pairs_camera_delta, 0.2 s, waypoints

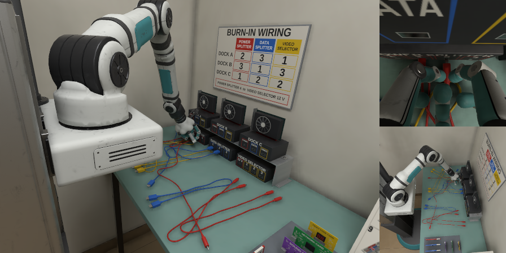R 15 68 1170, 39 69 61, -22 72 -66, 20, tips 0 -6 140, 16 6 139, 16 22 108, 12 -17 93, -25 -8 108. Base. Camera 1305, 6 -93 -36

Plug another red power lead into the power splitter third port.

position x=+2 y=-1 z=+3 rotation rx=+1.3 ry=+0.8 rz=-1.9 grip=-2 thumb thumb_x=+0 thumb_y=+9 thumb_z=-7 index index_x=-14 index_y=-11 index_z=-5 middle middle_x=+0 middle_y=+0 middle_z=+0 ring ring_x=+0 ring_y=+0 ring_z=+0 little little_x=+0 little_y=-1 little_z=+1 | base forward=+0 left=+0 turn_left=+0.0
